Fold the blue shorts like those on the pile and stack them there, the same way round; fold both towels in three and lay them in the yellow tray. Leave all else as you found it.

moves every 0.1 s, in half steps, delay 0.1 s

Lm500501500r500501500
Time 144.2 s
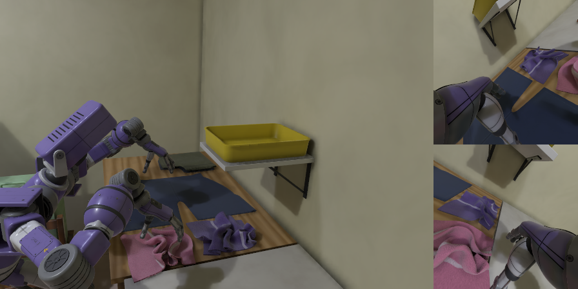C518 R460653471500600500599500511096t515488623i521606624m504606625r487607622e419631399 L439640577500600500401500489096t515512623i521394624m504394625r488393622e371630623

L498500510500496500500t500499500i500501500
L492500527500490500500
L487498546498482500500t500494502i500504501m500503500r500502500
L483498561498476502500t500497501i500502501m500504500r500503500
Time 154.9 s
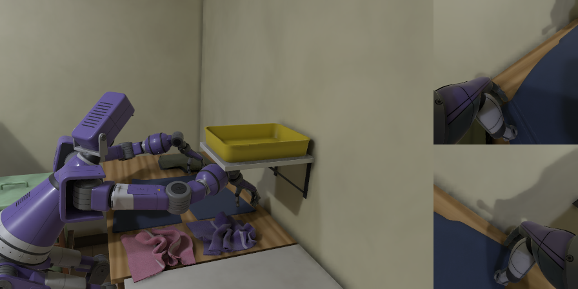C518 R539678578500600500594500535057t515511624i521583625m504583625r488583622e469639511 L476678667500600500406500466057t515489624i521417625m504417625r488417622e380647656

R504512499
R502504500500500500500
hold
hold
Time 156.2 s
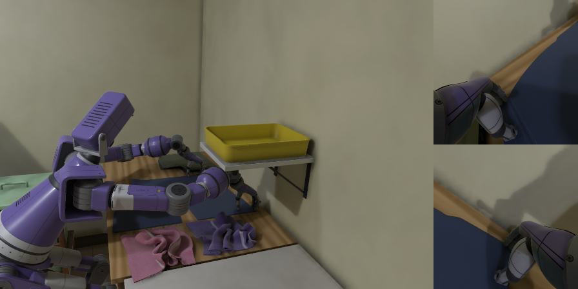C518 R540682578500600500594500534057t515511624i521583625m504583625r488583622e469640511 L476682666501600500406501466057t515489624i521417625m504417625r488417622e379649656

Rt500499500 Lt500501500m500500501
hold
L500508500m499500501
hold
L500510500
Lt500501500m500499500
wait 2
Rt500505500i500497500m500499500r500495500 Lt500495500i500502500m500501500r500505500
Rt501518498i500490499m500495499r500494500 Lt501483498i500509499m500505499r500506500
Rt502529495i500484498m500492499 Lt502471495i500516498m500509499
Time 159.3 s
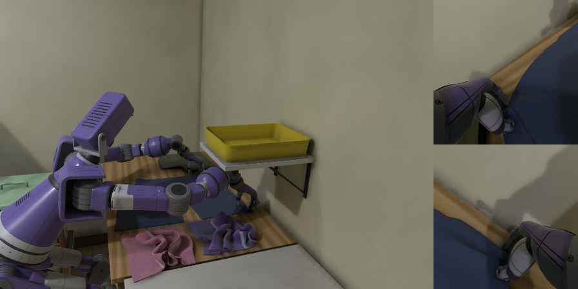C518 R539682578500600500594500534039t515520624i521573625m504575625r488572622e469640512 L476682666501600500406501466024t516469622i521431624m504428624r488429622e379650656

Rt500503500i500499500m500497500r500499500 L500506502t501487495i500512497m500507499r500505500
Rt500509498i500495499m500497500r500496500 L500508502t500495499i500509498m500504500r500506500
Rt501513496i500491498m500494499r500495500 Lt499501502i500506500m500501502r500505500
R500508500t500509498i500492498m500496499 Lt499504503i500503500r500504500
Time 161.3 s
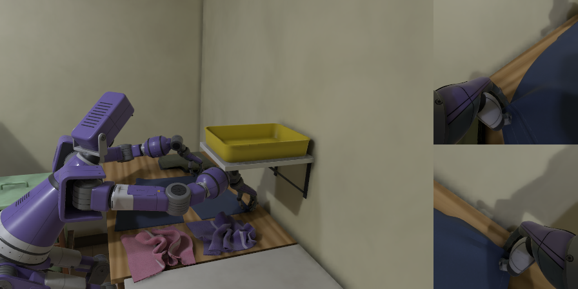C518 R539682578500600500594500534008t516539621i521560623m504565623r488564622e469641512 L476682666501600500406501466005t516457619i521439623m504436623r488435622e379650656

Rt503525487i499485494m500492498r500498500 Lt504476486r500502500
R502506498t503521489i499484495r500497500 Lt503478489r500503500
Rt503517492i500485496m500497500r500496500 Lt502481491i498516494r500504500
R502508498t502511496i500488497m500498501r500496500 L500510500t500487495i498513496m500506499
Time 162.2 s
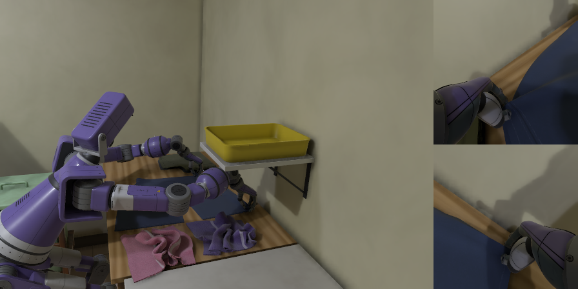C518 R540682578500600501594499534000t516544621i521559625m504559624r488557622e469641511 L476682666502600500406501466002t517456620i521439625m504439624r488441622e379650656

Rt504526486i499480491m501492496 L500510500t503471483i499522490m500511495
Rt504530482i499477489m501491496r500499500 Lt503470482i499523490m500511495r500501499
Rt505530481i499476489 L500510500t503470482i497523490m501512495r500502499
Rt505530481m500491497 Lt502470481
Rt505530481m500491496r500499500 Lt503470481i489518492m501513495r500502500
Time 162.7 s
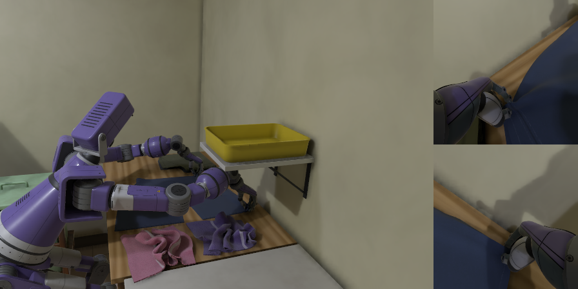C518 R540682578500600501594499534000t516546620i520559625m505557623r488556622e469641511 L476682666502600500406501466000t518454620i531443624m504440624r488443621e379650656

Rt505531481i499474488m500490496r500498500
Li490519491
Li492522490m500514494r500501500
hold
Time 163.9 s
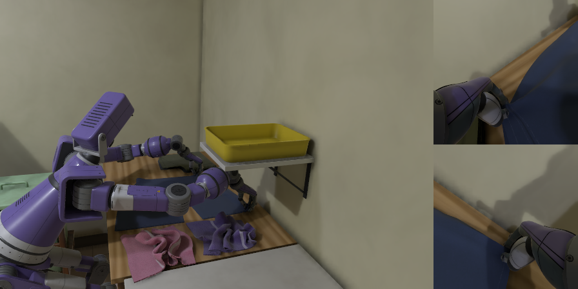C518 R540682578501600501594499534000t517546621i522559626m505556624r488553622e469641511 L476682666502600500406501466000t513453620i521440625m503440625r488445622e379650656

Rm500489495 Li498525488
hold
Li498525488
hold
hold
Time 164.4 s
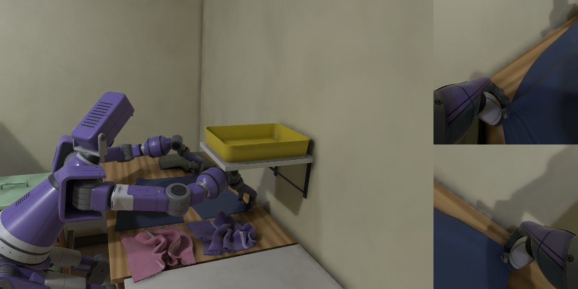C518 R540682578501600501594499534000t516546621i521559626m504556624r488552622e469641511 L476682666502600500406501466000t513453620i523441625m504439625r488446621e379650656

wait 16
R500510498 L498510502
R496500499500500498500 L496504503502500500500
R489490496499500496500i498472487 L494498501504498497500
R483476494502500490500 L490488500503498493500
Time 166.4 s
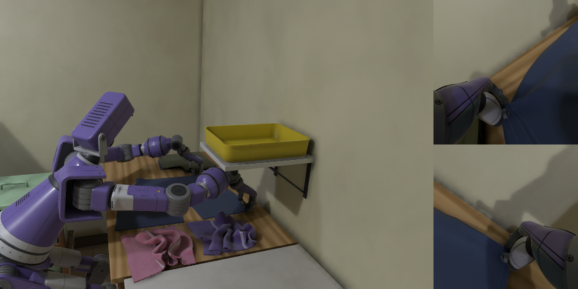C518 R539682578501600501594499534000t517546621i521559626m504556624r488552622e469641510 L476682666502600500406502466000t513453620i521440625m503439625r488446622e379650656

R479464493504500485500t505532479 L488480498504498489500
R474462492506500483500t505533479 L485474496506500485500r500501500
R472464490508498483500m501489495r500499500 L485476494508500483500
R470470490509498480500 L483478494507498481500
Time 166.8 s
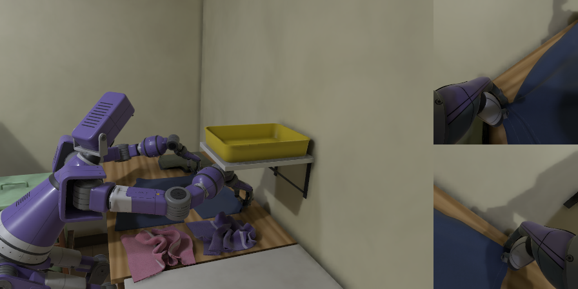C518 R535676577511599503593489534000t516546621i521559626m504555624r488552622e469640502 L474678666509599504407510466000t513453620i521440625m503439626r488446622e374650658

R468472491509498480500i498471486 L483480494507498481500
R466474491507500481500 L481480495507500481500
R468474489507500481500 L481482495506500483500
R468476489507498481500 L481484495506500483500
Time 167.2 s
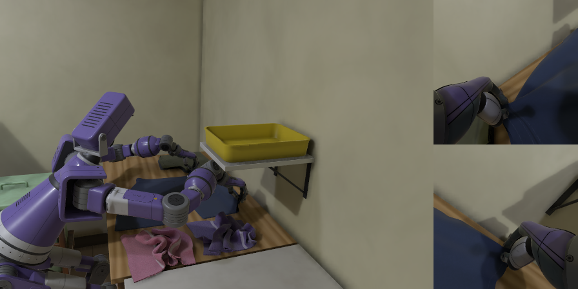C518 R530669575525596509590474534000t517547621i522559626m505556624r488551622e469641492 L471673665523597510409525466000t513453620i521440625m503439626r487446622e365652660

R466474489507498481500m500488494 L481484493507498481500
R464472487507500481500 L479484493508498483500
R460470488508500483500 L479482493506500485500
R457470486506500485500t505534479 L477482493504500487500i499526488
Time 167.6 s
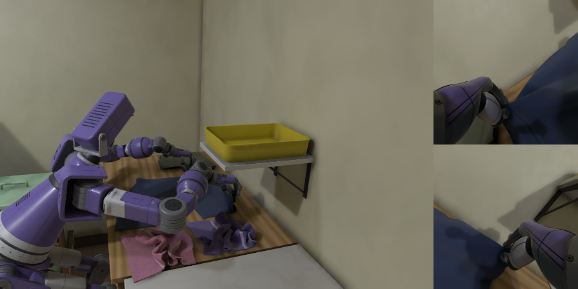C518 R523664573538591514585459533000t517547621i522559626m504555624r488551622e467642484 L467670664535593514414538466000t513453620i521440625m503439626r487446622e357653662

R457468486506500487500 L476480491504500487500
R455468485504500487500 L476482491504500487500
R455468485504500487500t505533478 L478484491504500489500
R455468485504500487500i497470485r500499500 L477484493504500489500
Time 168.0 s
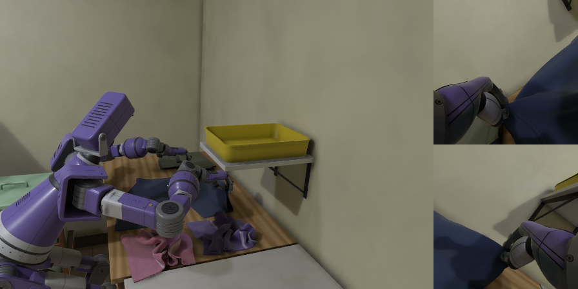C518 R514657570548586518580449531000t517547622i522560626m504555625r488551622e466642479 L463665662544588517418547468000t512453620i521440625m503439626r487446622e350653662

R455470486504500489500 L477484493504500489500
R455470485504500489500 L477484493504500489500
R455472485504500489500 L478486491503500491500
R455470485503500491500t504533478 L478486491503500491500
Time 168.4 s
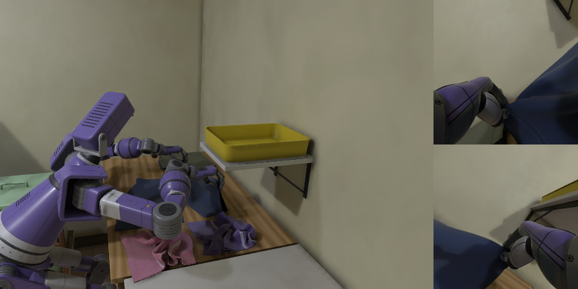C518 R505650567555581521575441529000t517547621i522560626m504555625r488550622e465641475 L458662661551584520422555470000t512453620i521440625m503439626r487446622e343652663

R455470485 L478486491503500493500
R455468485500498500500 L476486491501500496500e474482502
R457470484498498502500 L479488493501498496500e478482501
R461474486 L481490495
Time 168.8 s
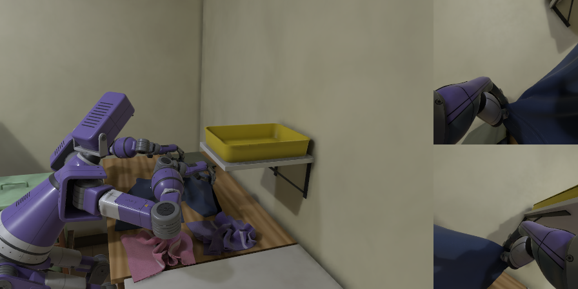C518 R496643564558578523573437529000t517547621i523560626m504555625r488550622e464639473 L454659659554581522425559471000t512452620i521440625m503439626r487446622e338650663

R466476489498498502500 L485492496502498498500
R474484492 L490494498
R483488494 L491496497
R491494497500500502500 Lm501516492
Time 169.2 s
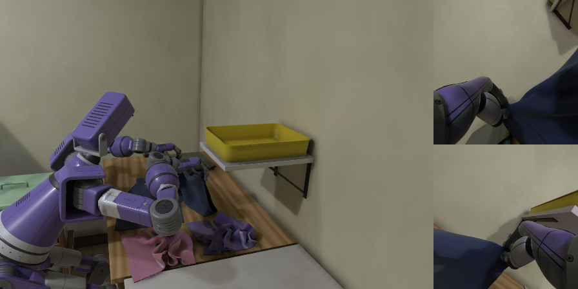C518 R488639561557579523573439530000t517547621i523560626m504555625r488550622e464636472 L450657658556580523426561470000t512453620i521440625m503439626r487446622e334647663

hold
hold
hold
hold
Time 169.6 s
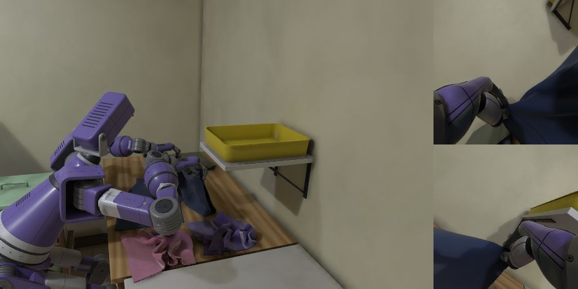C518 R487638561556579523574439530000t517547621i523560626m504555625r488550622e464635472 L450657658556580523426560470000t512453620i520440625m502439626r487446622e334647663

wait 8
R502498502 L500500502 B499500500
R505498503 L503500504 B498500499
R505500503 L505498503 B497500499
R505500505 L505498505 B496500499
R507500507 L505500507 B495500499
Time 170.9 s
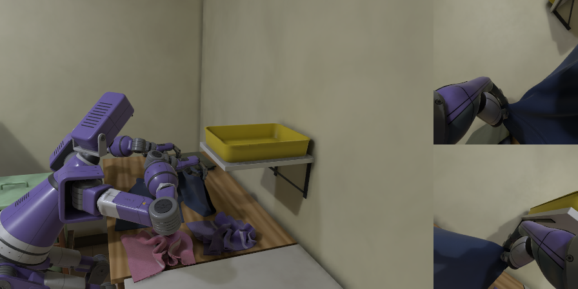C518 R487638561556579523574439530000t517547621i523560626m504555625r488550622e463635472 L450657658556580523426560470000t512453620i520440625m502439626r487446622e334647662

R507500509 L507500507500498500500 B494500499
R509500509 L507500509 B493500498
R512500510500498500500 L510500511 B493500498
R514500512 L510500511 B492500498
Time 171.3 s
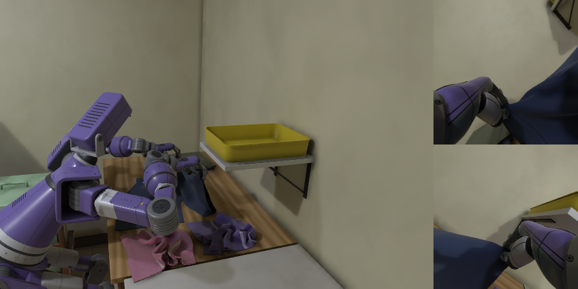C518 R487638561556580522574439530000t517547621i523560626m504555625r488550622e462635472 L450657658556580523426560470000t512453620i520440625m502439626r487446622e334648661

R516500514 L512500512 B491500498
R516500514 L512500512500498498500 B490500498
R517498516 L514498514 B489500497
R519500515500498500500 L514498514 B489500497
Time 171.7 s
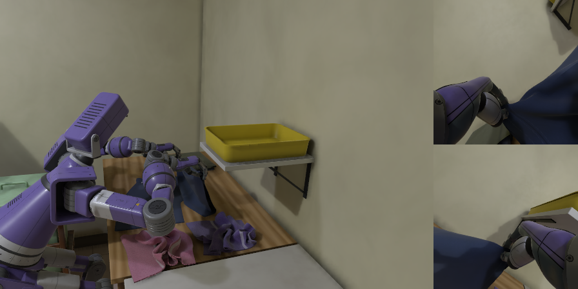C518 R487638561556580523574439530000t517547621i523560626m504555625r488550622e459636471 L450657658556580523426561470000t512453620i520440625m502439626r487446622e333649660

R520498515 L515498516500498500500 B488500497
R521500519 L517500518 B487500497
R521498521 L517500518 B486500496
R521498519500498498500 L517500518 B486500496
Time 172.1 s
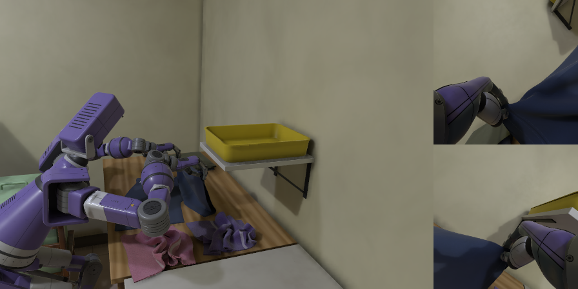C518 R487638561556580522574440530000t517547621i523560626m504555625r488550622e455636471 L450657658556580523426561470000t512453620i520440625m502439626r487446622e333650658

R523500521 L519500519500498500500 B486500497
R526502522500498500500 L521500521 B485500497
R526500522 L519498521502498500500 B485500496
R526498522500498500500 L519500521502498500500 B484500496
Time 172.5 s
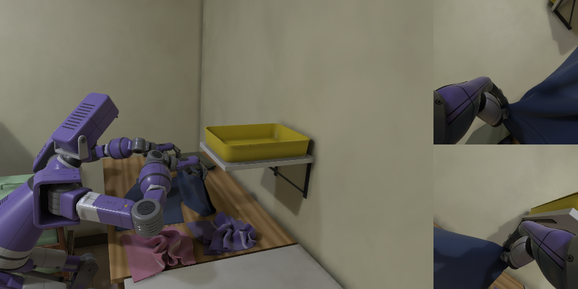C518 R487638561556580522574440530000t517547621i523560626m504555625r488550622e450636470 L450657658556580523426560470000t512453620i520440625m502439626r487446622e333651655

R528498524 L521500521 B483500496
R526498522502498500500 L519498521500498500500 B483500496
R528500524 L522500523 B483500495
R528502526500498500500 L522500525500498500500 B483500495
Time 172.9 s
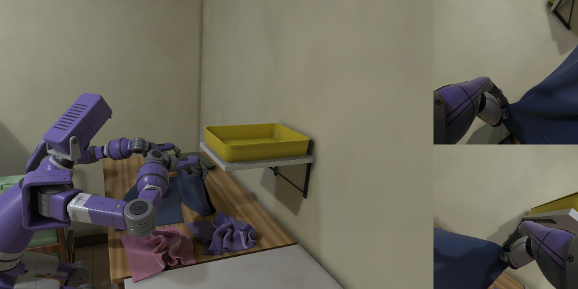C518 R487638561556580523574440530000t517547621i523560626m504555625r488550622e444636470 L450657658556580523426560470000t512453620i520440625m502439626r487446622e332652651

R528500526 L524500523500498498500 B482500495
R528498526500498498500 L524498525500496498500e522496499 B482500496
R530498526502498498500 L524500523 B481500496
R530500526502498500500 L522498525 B482500496
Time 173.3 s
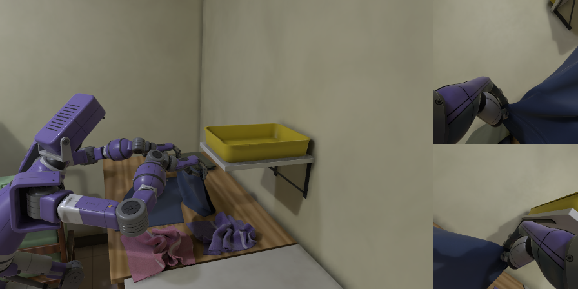C518 R487638561556579522573439530000t517547621i523560626m504555625r488550622e436637470 L450657658556579523427561470000t512453620i520440625m502439626r487446622e332652646

R528500526500498500500 L522500523500498500500 B482500495
R530500526500498500500 L524498525 B482500495
R530500526 L524500523 B482500495
R530498526500498500500 L522500525500498500500 B482500496
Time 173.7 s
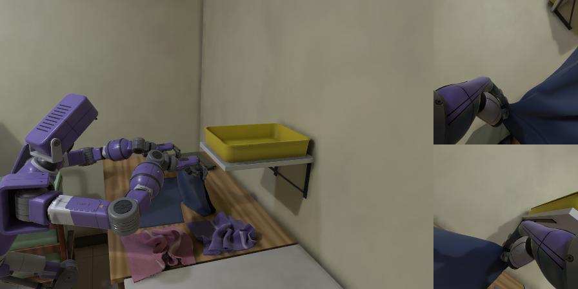C518 R487638561556580522574440530000t517547621i523560626m504555625r488550622e431636471 L450657658556580523426561470000t512453620i520440625m502439626r487446622e332652643

R529498528 L522500525 B482500496
R528498526502498498500 L522498523502498500500 B482500496
R528500526502498498500 L522500523 B482500495
R526500524500498500500 L521498521500496500500 B483500495
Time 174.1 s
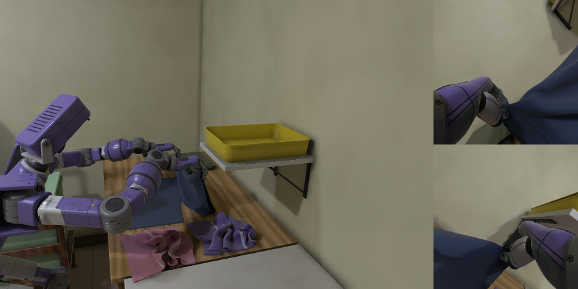C518 R487638562556579523573439530000t517547621i523560626m504555625r488550622e424636472 L449657658556580523426561470000t512453620i520440625m502439626r487446622e332652639

R526500522500498500500 L521500521 B484500496
R528502522 L521500521 B484500496
R528500524500498500500 L522500523 B484500496
R524496523 L519498521500498498500 B484500496
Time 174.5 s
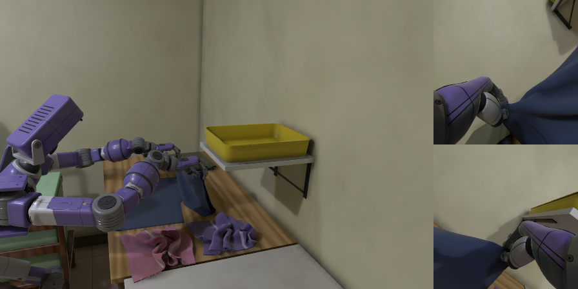C518 R488638561556580522574440530000t517547621i523560626m504555625r488550622e418635474 L450657658556580523426560470000t512453620i520440625m502439626r487446622e332651634

R523498521500498500500 L519500519 B485500497
R523500521 L519502519502498500500 B485500496
R521498519502498498500 L517498518502498500500 B487500496
R521500519 L517498518500498500500 B487500497
